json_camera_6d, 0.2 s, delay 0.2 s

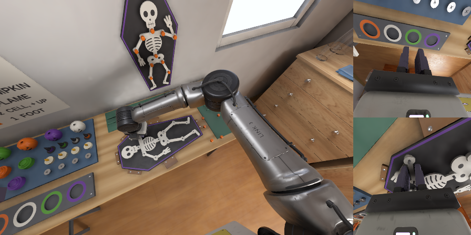R -181 76 583, -2 40 91, 100 2 1, 16. L -519 226 332, 0 49 87, 91 -36 20, 18. Camera 579, 0 -49 -87
{"right": {"position": [-0.181, 0.076, 0.583], "rotation": [0.014, -0.915, 0.404, 1.000, 0.019, 0.011], "gripper": 0.016}, "left": {"position": [-0.519, 0.226, 0.332], "rotation": [-0.411, -0.794, 0.447, 0.911, -0.359, 0.201], "gripper": 0.018}}

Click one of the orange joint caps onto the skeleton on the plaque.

{"right": {"position": [-0.170, 0.067, 0.564], "rotation": [0.013, -0.913, 0.408, 1.000, 0.017, 0.007], "gripper": 0.016}, "left": {"position": [-0.519, 0.226, 0.332], "rotation": [-0.411, -0.794, 0.447, 0.911, -0.359, 0.201], "gripper": 0.018}}
